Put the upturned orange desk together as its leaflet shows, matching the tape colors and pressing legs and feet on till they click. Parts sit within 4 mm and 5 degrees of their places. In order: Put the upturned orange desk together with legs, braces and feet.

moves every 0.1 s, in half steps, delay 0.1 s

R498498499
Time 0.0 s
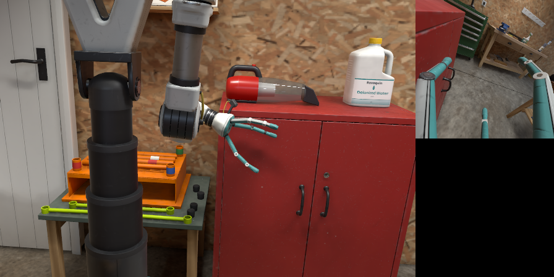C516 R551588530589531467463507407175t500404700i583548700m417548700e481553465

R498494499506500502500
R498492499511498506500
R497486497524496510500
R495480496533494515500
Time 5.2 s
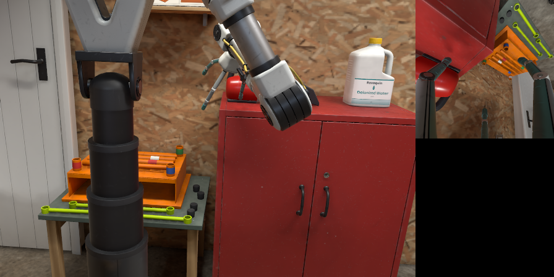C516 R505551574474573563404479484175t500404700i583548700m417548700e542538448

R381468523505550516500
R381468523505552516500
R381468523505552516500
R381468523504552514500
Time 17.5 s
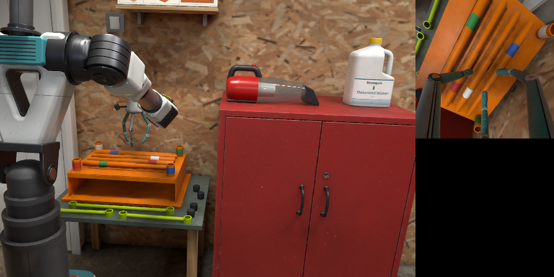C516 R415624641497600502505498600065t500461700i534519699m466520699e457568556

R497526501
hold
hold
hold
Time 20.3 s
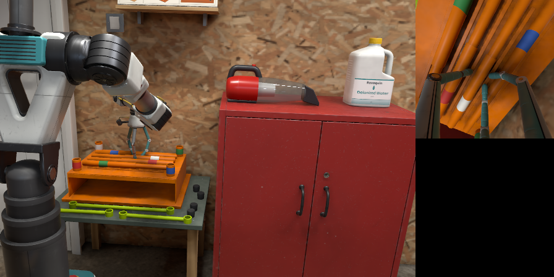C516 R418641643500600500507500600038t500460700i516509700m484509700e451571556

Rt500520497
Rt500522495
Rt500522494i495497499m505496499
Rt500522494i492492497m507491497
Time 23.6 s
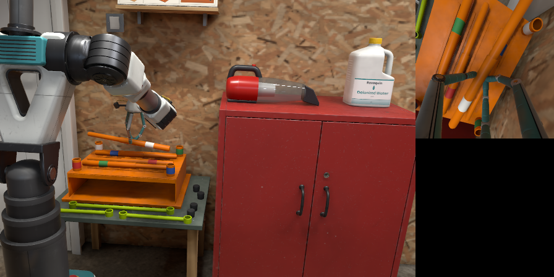C516 R413623645491599509516493599014t500472698i504505699m497505699e456569556

R438412522529528534500
R438418522529528534500
R436422522529526534500
R436430522528526536500
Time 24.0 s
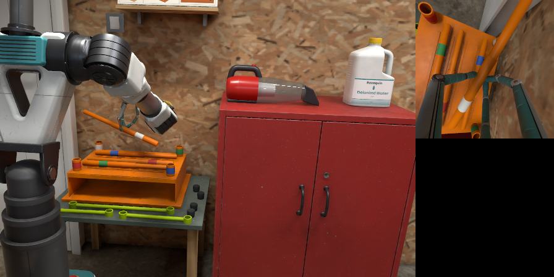C516 R401607651474592528534481592014t500472698i504505699m497505699e457573553

R437436520530526537500
R437440520530526537500
R437444520530526537500
R437446520530524537500
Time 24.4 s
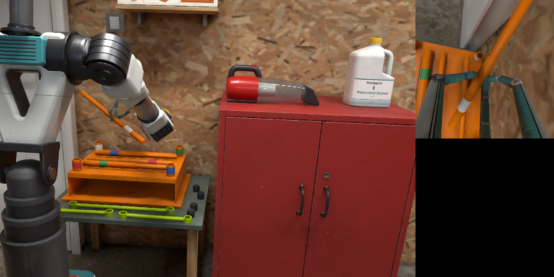C516 R392597655464582544549477584014t500472698i504505699m497505699e454580549

R440448518528524538500e465546466
R440450518530524539500e462546463
R442454517530522539500e456548459
R448462517530520539500
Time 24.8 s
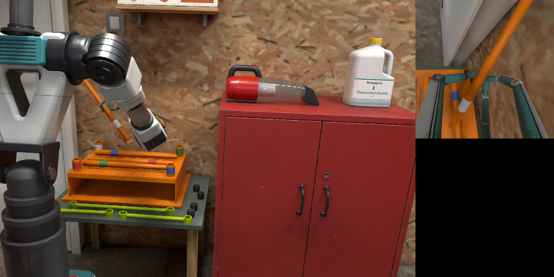C516 R382589660456566561564476573013t500472698i504505699m497505699e448587544

R455470515530518539500
R462478515530516539500
R469486513531516541500
R473492512531514541500
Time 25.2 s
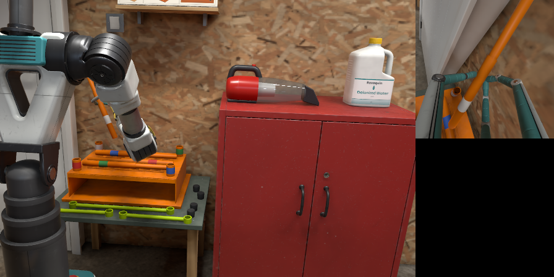C516 R373581664451543576577482560013t500472698i503505699m497505699e440595536

R480498510533512542500
R482502509531508539500
R487504508528508536500
R487506506524506531500
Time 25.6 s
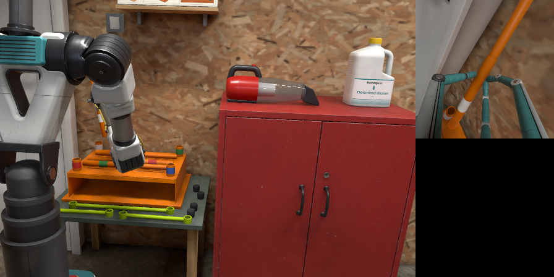C516 R369579667449519584584491553013t500472698i503505699m497505699e432602526

R490510505517504524500
R493514502512502516500
R496518501
R498516499503502503500
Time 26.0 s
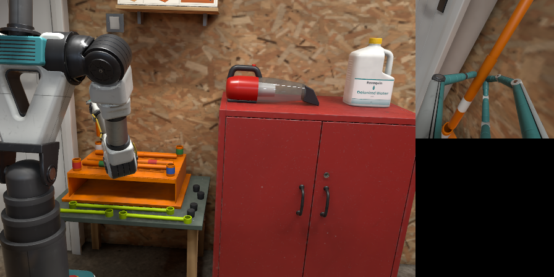C516 R368580668450502586586498550013t500472698i503505699m497505699e428604521

hold
hold
hold
hold
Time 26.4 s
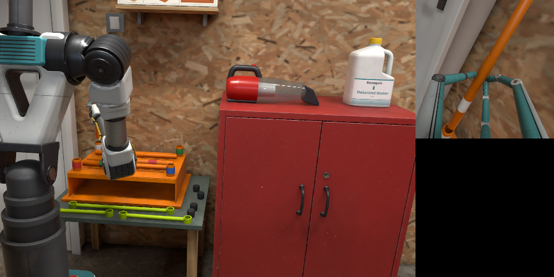C516 R368582669450500587587498550013t500472698i503505699m497505699e427605520

hold
hold
hold
hold
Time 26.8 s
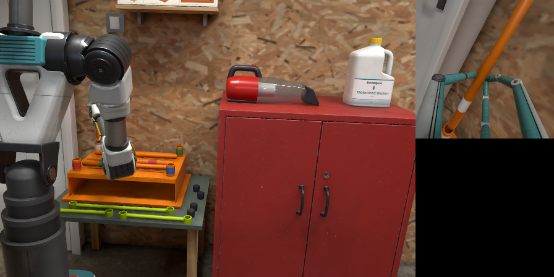C516 R368582669451500587587498549013t500472698i503505699m497505699e427605520

hold
hold
R499498497
R498504499501500503500
